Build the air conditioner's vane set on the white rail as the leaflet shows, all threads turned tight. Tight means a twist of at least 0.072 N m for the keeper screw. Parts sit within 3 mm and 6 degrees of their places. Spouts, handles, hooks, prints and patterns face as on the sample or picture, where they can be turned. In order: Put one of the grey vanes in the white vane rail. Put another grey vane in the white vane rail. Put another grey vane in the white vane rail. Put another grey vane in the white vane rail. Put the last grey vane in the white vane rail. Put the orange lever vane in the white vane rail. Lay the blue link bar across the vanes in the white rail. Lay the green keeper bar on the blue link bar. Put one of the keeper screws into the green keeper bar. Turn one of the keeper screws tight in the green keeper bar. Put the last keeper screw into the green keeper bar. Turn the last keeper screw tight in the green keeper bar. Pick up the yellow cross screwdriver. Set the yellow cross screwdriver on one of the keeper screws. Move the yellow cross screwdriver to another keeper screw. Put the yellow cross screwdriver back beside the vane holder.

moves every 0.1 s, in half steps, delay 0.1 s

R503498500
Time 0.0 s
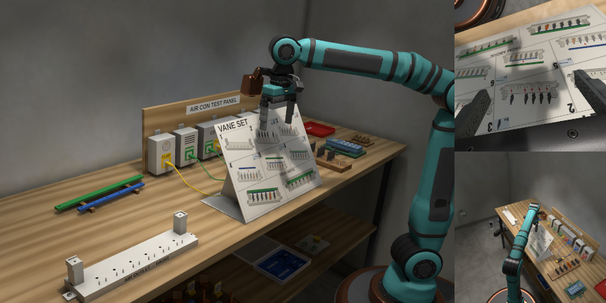C521 R541604573500600500428500431110

E510501
E534504
E568508
E600511
E621514
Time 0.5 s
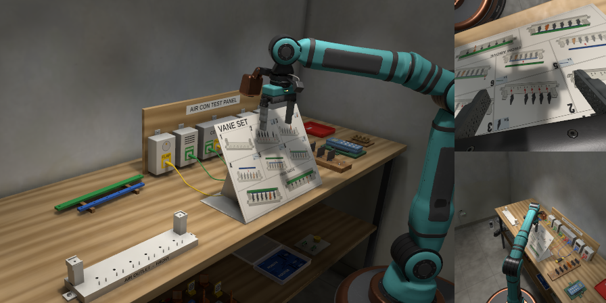C521 R541605573500600500428500431110

E626514
E613513
E584510
hold
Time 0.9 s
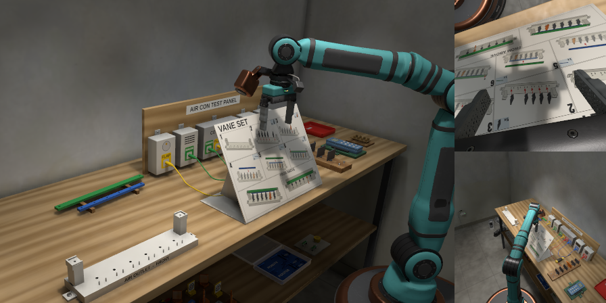C521 R541605573500600500428500431110

hold
hold
hold
hold
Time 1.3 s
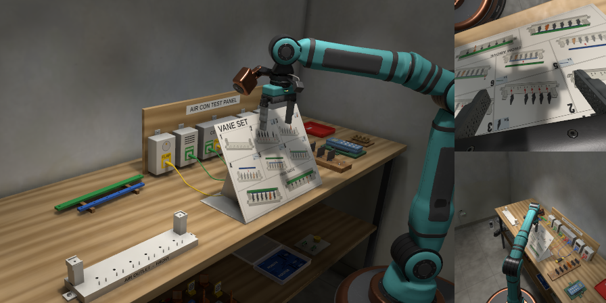C521 R541605573500600500428500431110

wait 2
E495500
E475500
E444500
E409500
E382500
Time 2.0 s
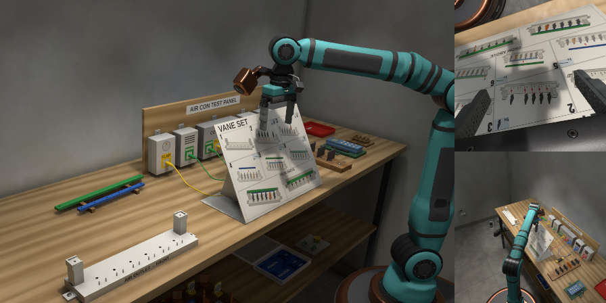C521 R541605573500600500428500431110

E369500
E372500
E391500
E423500
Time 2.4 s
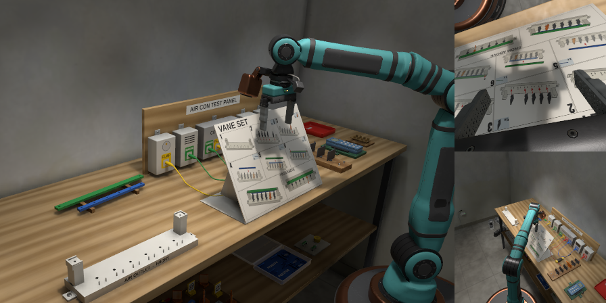C521 R541605573500600500428500431110

hold
hold
hold
hold
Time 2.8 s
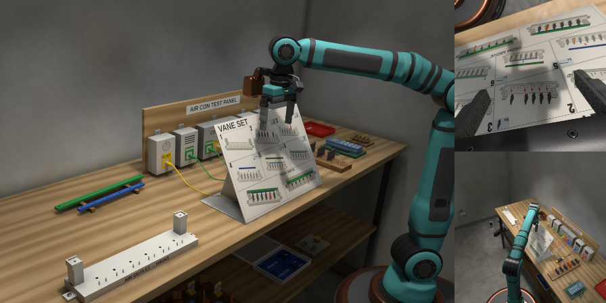C521 R541605573500600500428500431110

hold
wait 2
B499502500
B498509500
B495519499
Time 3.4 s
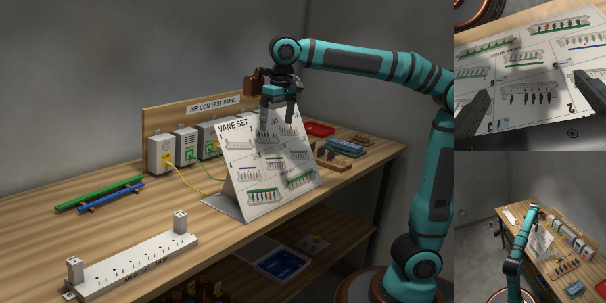C521 R541604572500600500428500431110

B493529499
B490538499
B488547499
B486554498
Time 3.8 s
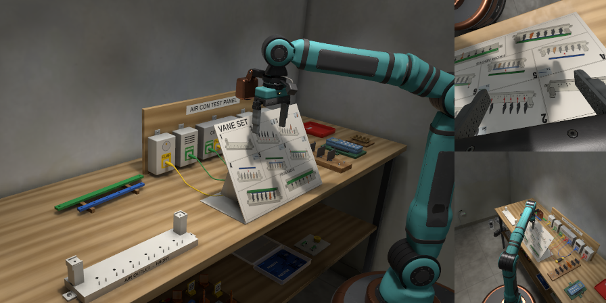C521 R534604561500600500428500431110

B485559498
B484563499
B483566499
B483567498
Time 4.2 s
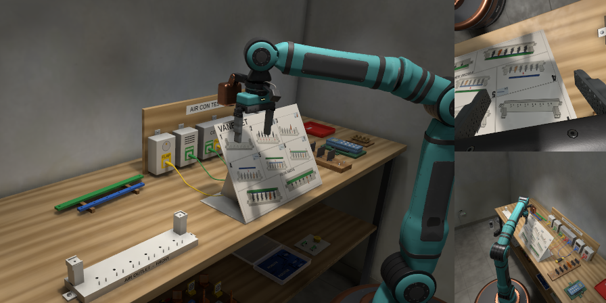C521 R520604539500600500427500431110

B483567498
B483565498
B484562498
B486556499
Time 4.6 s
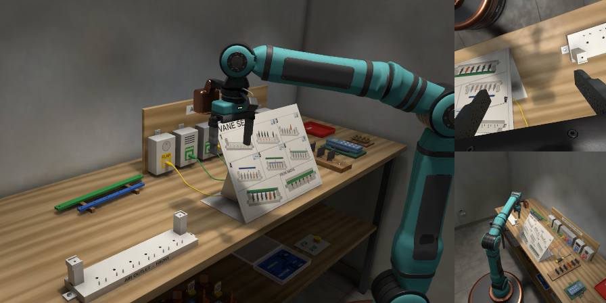C521 R504605515500600500427500432110

B487550499
B489543499
B491534499
B494524499
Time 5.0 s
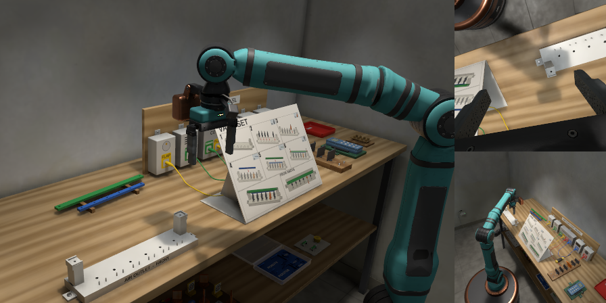C521 R493605498500600500427500432110

R504496501 B496514499
hold
hold
hold
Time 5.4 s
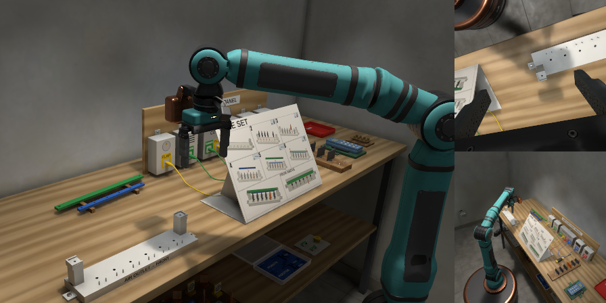C521 R490604494500600500427500432110

hold
R512500508500504500500
R526502524500508500500
R549506547500514500500
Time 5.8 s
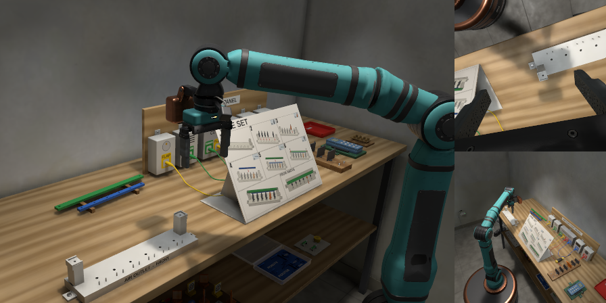C521 R491605495500600500426500433110

R568512568500520500500
R590518589500526500500
R602520603502532501500
R610522611502534501500
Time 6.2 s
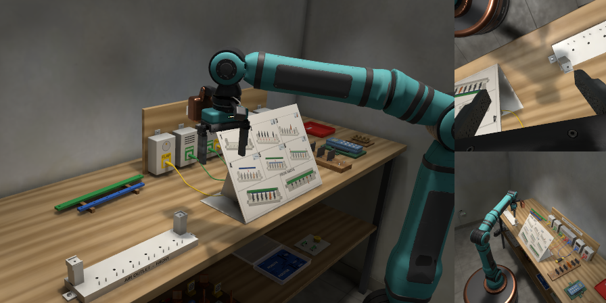C521 R503608508500600499418500443110

R612522613502536501500
R614524616501536498500
R615524615503536499500
R612524615503534499500
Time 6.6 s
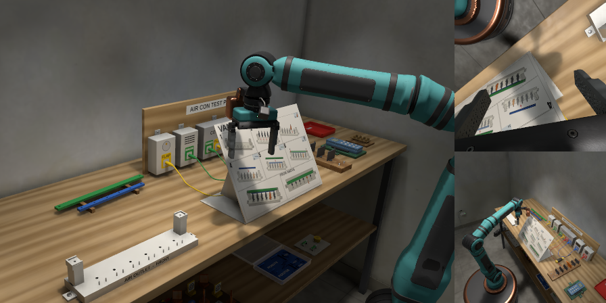C521 R523612528500600499407499463110

R611524615503534499500
R611524615502534499500
R611524616502536499500
R612522617502536498500
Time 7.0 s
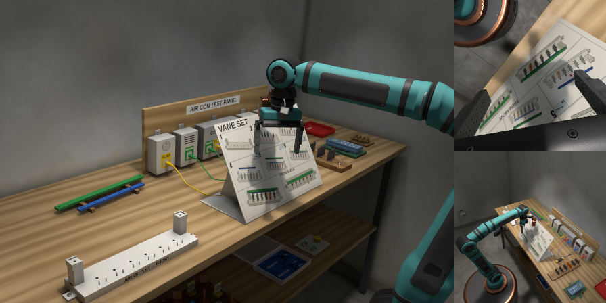C521 R543617549499600499401499484110

R610524617502536498500
R608524620502534498500
R606524620502534498500
R605524624502534498500
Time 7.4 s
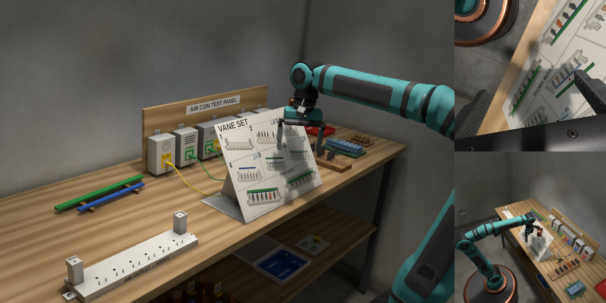C521 R562621570499600499400499506110

R602524625502536498500
R599524627504536497500
R596524629504536497460
R591524633501534498460
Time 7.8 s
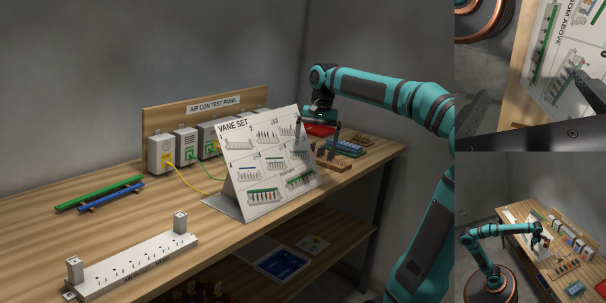C521 R580626592499600499404499528109

R587526638501534497460
R580524640501534497460
R573524643501536497462
R566526646502534499500
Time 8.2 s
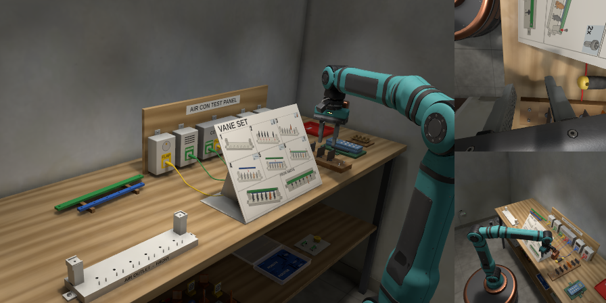C521 R595631617499600499413500548028

R562530644502534499500
R557538628502530499500
R547542607503524498500
R530542571503516497500
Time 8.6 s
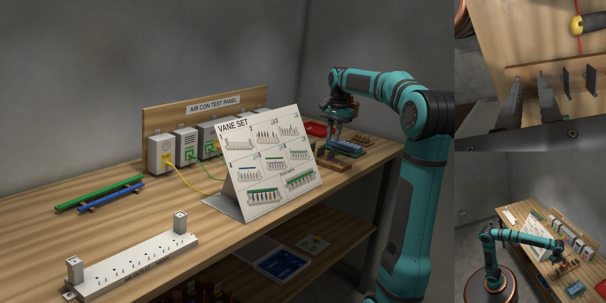C521 R606637641499600499424500565020

R516534542501510499500
R505522517
hold
hold
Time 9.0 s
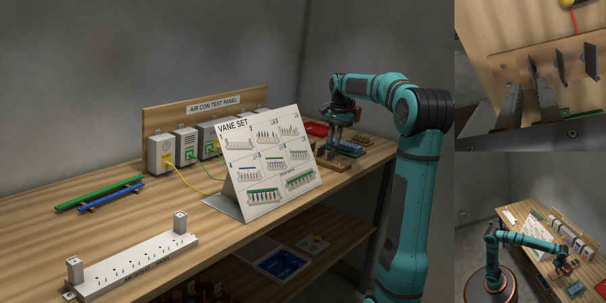C521 R610643649500600499428500570020

hold
hold
R500498497
R499496496
R500496494
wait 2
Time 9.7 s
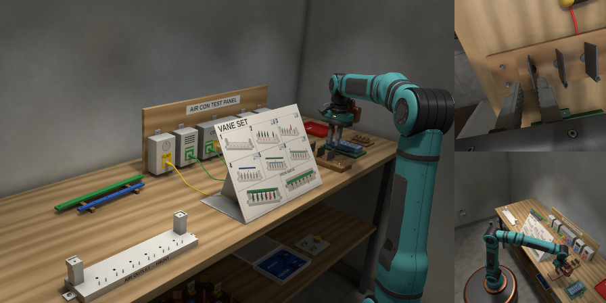C521 R609643649500600500428500570020

hold
R499512501
R499528504
R500548506
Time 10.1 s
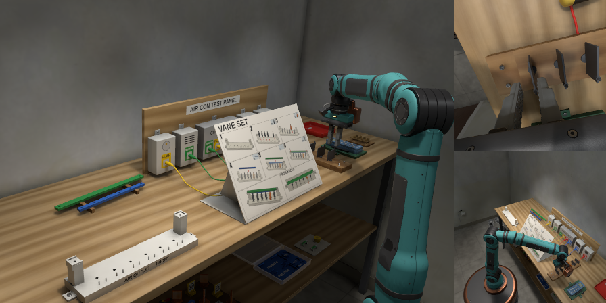C521 R609644649500600500428500570020

R501556501
R500550497
R500534494
R500516497
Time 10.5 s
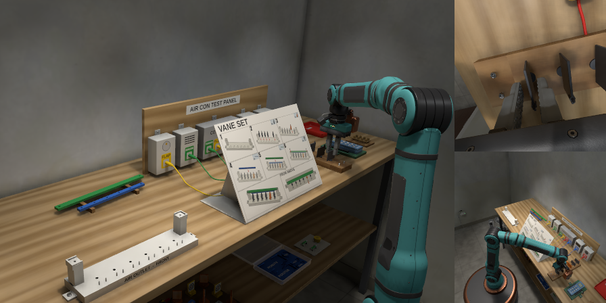C521 R609654650500600499428500570020

hold
hold
R500496497501500499480
hold
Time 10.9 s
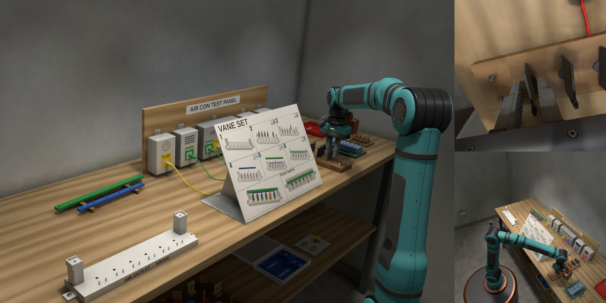C521 R610656650500600500428500570020

hold
hold
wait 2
R500482497
R500464497
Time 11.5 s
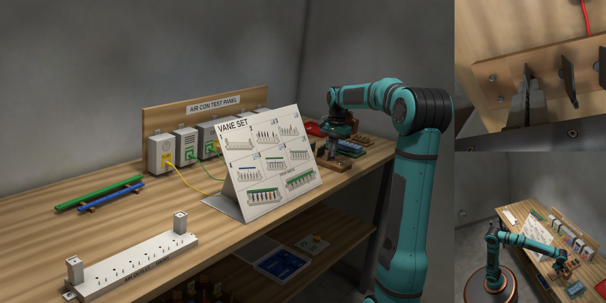C521 R610656650501600500428500570002

R499432496
R497410491500498500500
R490394479500496500500
R481394457500492500500
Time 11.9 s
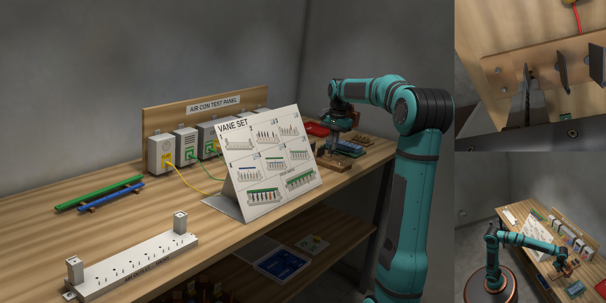C521 R609646650501600500428500569002

R464404424499486501500
R450416393500482500500
R441430373500478500500
R436438363500476500500
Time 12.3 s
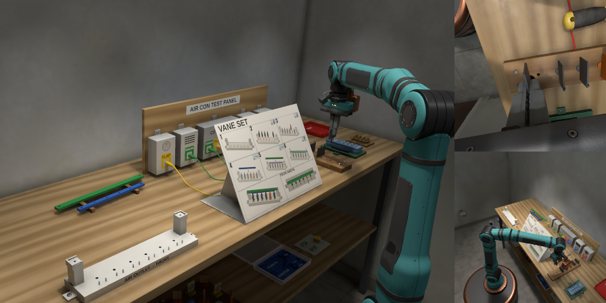C521 R604629638500600500423500564002

R431448361498474501500
R423456361498472501500
R418464363498472501500
R412470364498472501500
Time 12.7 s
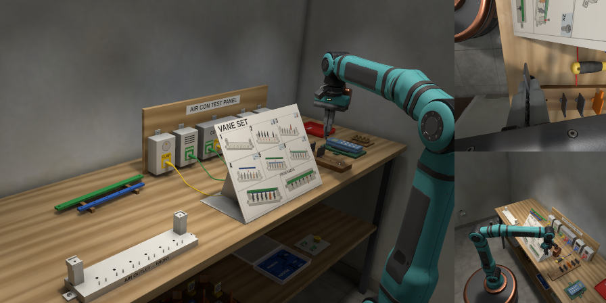C521 R591619614501600500414501551002

R408476365499472503500
R404480369499472503500
R402484370499472503500
R399486371498472501500
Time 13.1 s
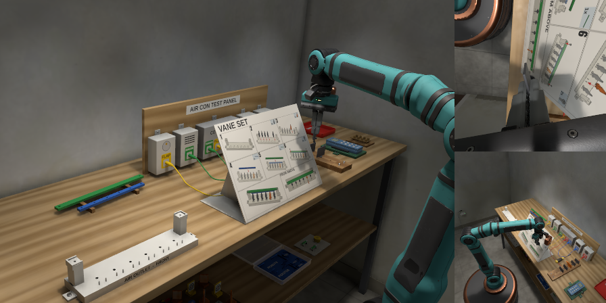C521 R575614590501600501406500535002

R398490373498472501500
R397492373499472502500
R395496374498472502500
R393496373498472502500
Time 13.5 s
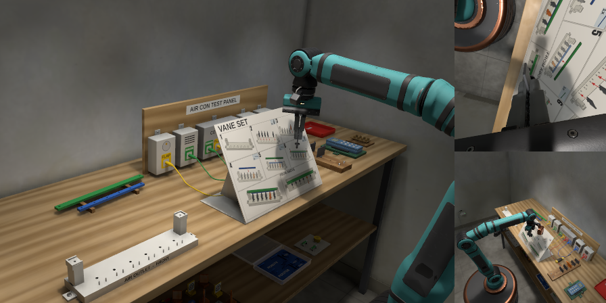C521 R557612567501600501402501518002

R392498376496472501500
R392498375496472502500
R392498375498472502500
R392498374498472502500
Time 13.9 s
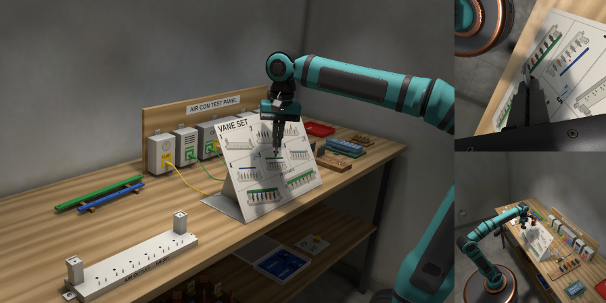C521 R538612545501600501400501500002

R391500375498472502500
R392500376498472502500
R391500377498472502500
R390502377498472500500
